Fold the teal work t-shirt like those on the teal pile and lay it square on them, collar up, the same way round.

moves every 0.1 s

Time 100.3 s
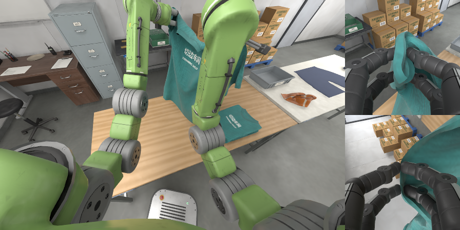C552 R556540358552537577464591480000t518493644i518505644m482508644r482492645e528591294 L499540427540531586591501458001t517510645i518493643m482491644r482507644e464573318 E510552

R511510488502504504500 L528509503
R512510489502503504500 L528510504501502499500
R512510489502503504500 L528510504
R512510488501504504500 L528510504500502500500
R512510488501504504500 L528509504500502500500
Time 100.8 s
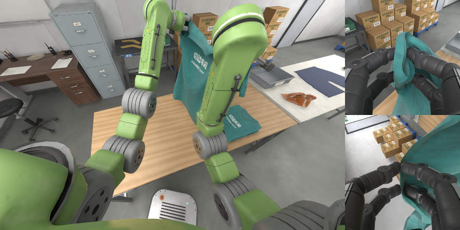C552 R562546352554539575456589486000t518493644i518505644m482508644r482492645e532596291 L514546430543531585589500455001t517510645i518493643m482491644r482507644e472574319 E510552

R511509489502503504500 L528509504500502500500
R511509488502503504500 L527510504500502500500
R511510488502504504500 L527509504501502500500
R511510488502504504500 L527510504501502499500
R511509489502503504500 L527509503500502499500
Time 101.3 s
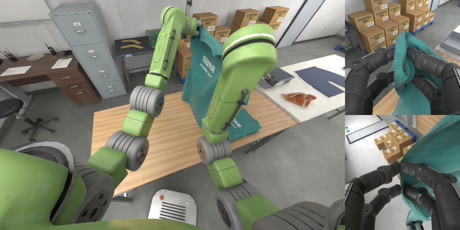C552 R568552347556540573449585492000t518493644i518505644m482508644r482492645e536602288 L530551434546531583588500452001t517510645i518493643m482491644r482507644e478573320 E510552

R510508490501503503500 L523508503500502500500
R507506492501502502500 L518506502
R504503494501501502500 L511504501
R502502496 L505502499
R500500497500501500500 L501499498
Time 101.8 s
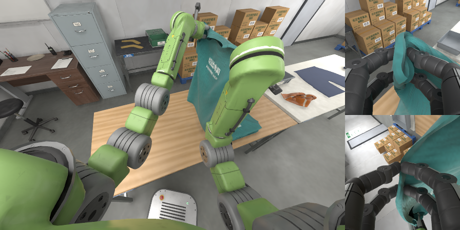C552 R572555344556541572445583496000t518493644i518505644m482508644r482492645e538605286 L538555436547531583587500450001t517510645i518493643m482491644r482507644e482571320 E510552

hold
hold
L499499499500501500500
hold
hold
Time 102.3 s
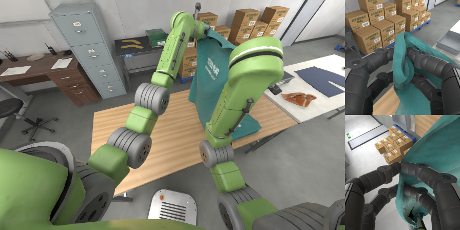C552 R572555343557541572445584496000t518493644i518505644m482508644r482492645e538605286 L539555436548531582586501449001t517510645i518493643m482491644r482507644e482571321 E510552

hold
hold
R499499498 L498499498
hold
hold
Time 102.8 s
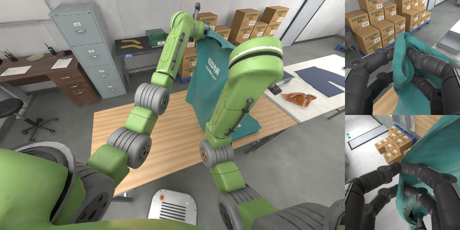C552 R572555343557541572445584496000t518493644i518505644m482508644r482492645e538605286 L538555436548531582586500449001t517510645i518493643m482491644r482507644e482571321 E510552

R499499498 L499499498
hold
hold
hold
hold
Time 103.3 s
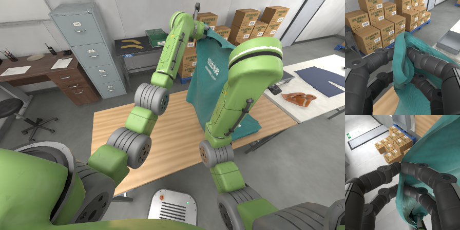C552 R572555343557541572445584496000t518493644i518505644m482508644r482492645e538605286 L538555436548531582586500449001t517510645i518493643m482491644r482507644e482571321 E510552

hold
hold
hold
hold
hold
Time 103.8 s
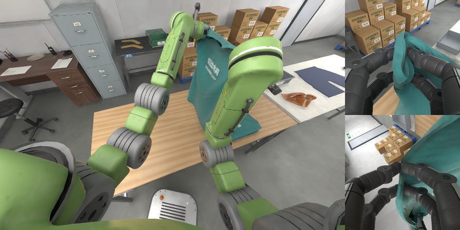C552 R572555343557541572445584496000t518493644i518505644m482508644r482492645e538605286 L538555436548531582586500449001t517510645i518493643m482491644r482507644e482571321 E510552

hold
hold
hold
hold
hold
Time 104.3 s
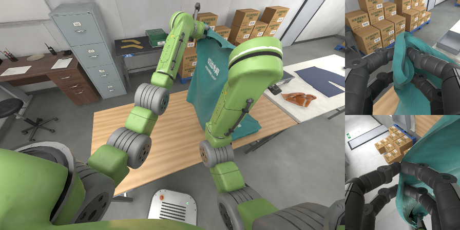C552 R572555343557541572445584496000t518493644i518505644m482508644r482492645e538605286 L538555436548531582586500449001t517510645i518493643m482491644r482507644e482571321 E510552

hold
hold
hold
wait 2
R499502498 L498502498
R497506498500500501500 L497506498
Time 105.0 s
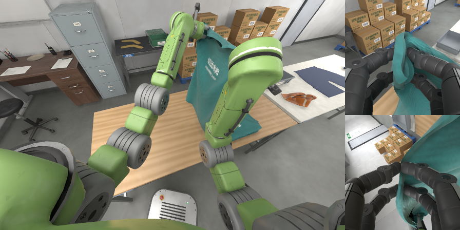C552 R572555343557541572445584496000t518493644i518505644m482508644r482492645e538605286 L538555436548531582586500449001t517510645i518493643m482491644r482507644e482572321 E510552

R495512497499500502500 L495512497499500500500
R493518496498500502500 L493517496
R490525495498500503500 L490526495498500501500
R487530494498501503500 L488530494498500501500
R485532493497501504500 L485532493498500501500
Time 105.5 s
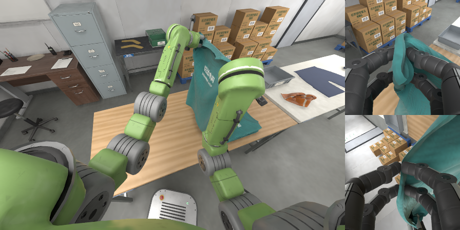C552 R567567342555545570442581493000t518493644i518505644m482508644r482492645e537613280 L534567434547534581586500450001t517510645i518493643m482491644r482507644e479581318 E510552

R484532493497500504500 L483532493497500502500
R482531492497500505500 L482530493497499502500
R481529492497500505500 L481529492497499501500
R479528491497500505500 L479528491497499501500
R478527491497500506500 L477527491497500502500e489522493
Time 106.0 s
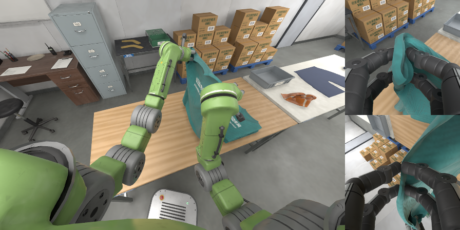C552 R557585338551553567435575489000t518493644i518505644m482508644r482492645e535623270 L524585431545539580587500451001t518510645i518493643m482491644r482507644e474593314 E510552

R477526490497500506500 L477526490498500502500
R476525490497500505500e500507481 L476526490498499501500
R476525490497500505500 L476524490497499501500
R476525490497499505500 L475524490497499502500
R476525490497499505500 L476525490497500502500
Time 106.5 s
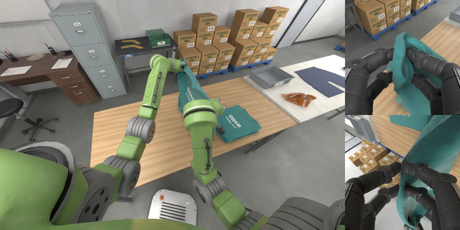C552 R544599334545561565428568485000t518493644i518504644m482508644r482492645e534628260 L511599426543545578588500452001t518510645i518493643m482491644r482507644e467604308 E510552

R476525490497500505500 L476525491497500501500
R476526491497500505500 L477526491497499501500
R477527491497500506500 L477527491497499502500
R479527491496500506500 L478527491497499502500
R480527491496500505500 L479526491498499501500
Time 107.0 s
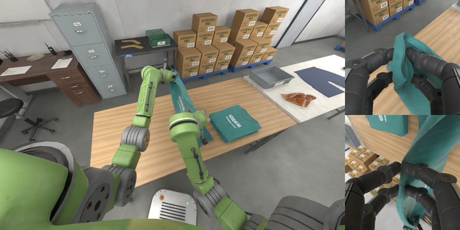C552 R531614329539569561422560482000t518493644i518504644m482508644r482492645e535632253 L498614421541550576588500453001t518510645i518493643m482491644r482507644e461612302 E510552

R480528491497499505500 L480527491498499501500
R480529491497499506500 L480528492497499501500
R480529491496500506500 L480528492497500502500
R480529491496500505500 L480529492497500502500e493513494
R481529492496500505500 L481529492497499501500
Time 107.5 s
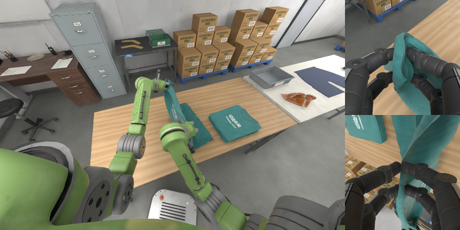C552 R520630325532576556417551478000t518493644i518504644m482508644r482492645e536637249 L486630417539555574589500454001t518510645i518493643m482491644r482507644e456618297 E510552

R482529492496500505500 L481528492497499501500
R482528492496500506500 L481528493497499502500
R481529491496500506500 L482529493497499502500
R482529492496500505500 L482529492497499502500
R483530492496500505500 L482529492497499501500
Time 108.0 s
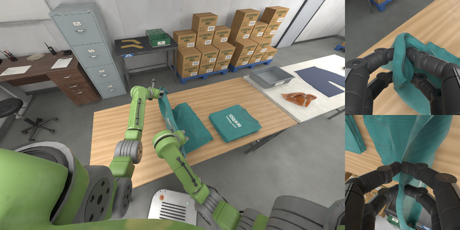C552 R509646321525583550413542475000t518493644i518504644m482508644r482492645e536642247 L476646414536560572589500455001t518510645i518493643m482491644r482507644e453623293 E510552

R483530492496500505500 L482529493497499501500
R483530492496500506500 L482529493497499502500
R483530492497500506500 L483530493497499502500
R484530492497500505500 L483530493
R484531492496500505500 L484529493498499501500
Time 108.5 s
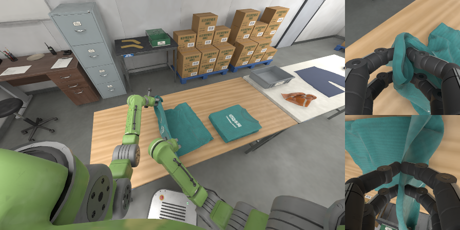C552 R499664317518588544409532473000t518493644i518504644m482508644r482492645e538646244 L466663410533564569590500456001t518510645i518493643m482491644r482507644e450627290 E510552

R485530492496499506500 L484528493497499502500
R487525493497499505500 L487524495497499502500
R490519495498500504500 L490519495
R494513496499500503500 L493512496499500501500
R497508497499500502500 L497508497
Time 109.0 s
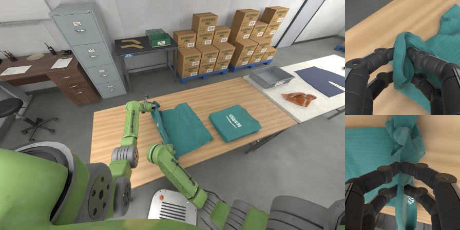C552 R492677315511591540407524471000t518493644i518504643m482508644r482492645e539648243 L459676408531568566590500457001t518510645i518493643m482491644r482507644e448629289 E510552

R499503498 L499502499
hold
hold
hold
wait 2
R502500499
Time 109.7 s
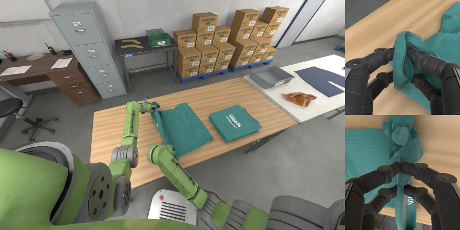C552 R492678315511591539407523471000t518493644i518504643m482508644r482492645e539648243 L458676408531568566590500457001t518510645i518493643m482491644r482507644e448629290 E510552

hold
R502499499
hold
hold
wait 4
B497504500
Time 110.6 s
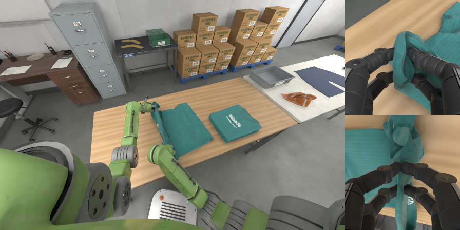C552 R492678315511591539407523471000t518493644i518504643m482508644r482492645e540648242 L458676408531568566590500457001t518510645i518493643m482491644r482507644e448629290 E510552

B492512500
B485523500
B478533500
B473541499
B469547499
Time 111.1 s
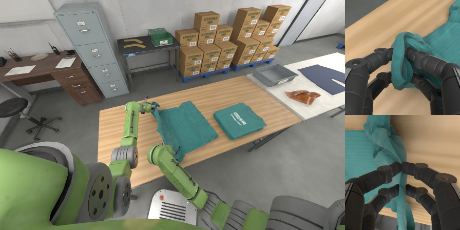C552 R491678314510591539407523471000t518493644i518504643m482508644r482492645e538648242 L457676407531568566590501457001t518510645i518493643m482491644r482507644e446629288 E510552

B466551500
B465553500
B465552499
B467550499
B470545500
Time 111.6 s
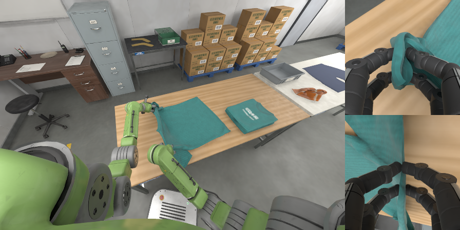C552 R493678315511591539407523471000t518493644i518504643m482508644r482492645e540648243 L458676408531568566590500457001t518510645i518493643m482491644r482507644e449629290 E510552

B474539500
B479531500
B486522500
B493512500
hold
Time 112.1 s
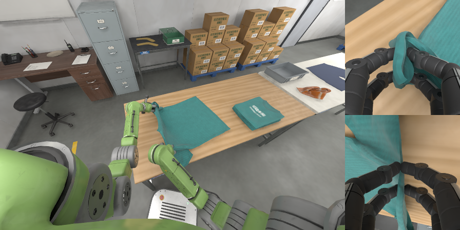C552 R494677315511591539407524471000t518493644i518504643m482508644r482492645e542648243 L460676409531568566590500457001t518510645i518493643m482491644r482507644e451629291 E510552

hold
hold
hold
hold
hold
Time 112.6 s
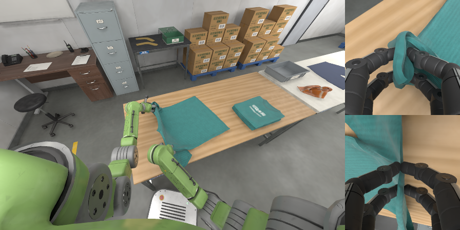C552 R492678315511591539407523471000t518493644i518504643m482508644r482492645e539648242 L458676408531568566590500457001t518510645i518493643m482491644r482507644e448629289 E510552

hold
hold
hold
hold
hold
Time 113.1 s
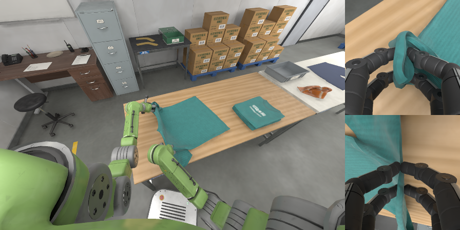C552 R492678315511591539407523471000t518493644i518504643m482508644r482492645e539648242 L458676408531568566590500457001t518510645i518493643m482491644r482507644e448629290 E510552

hold
hold
hold
hold
hold
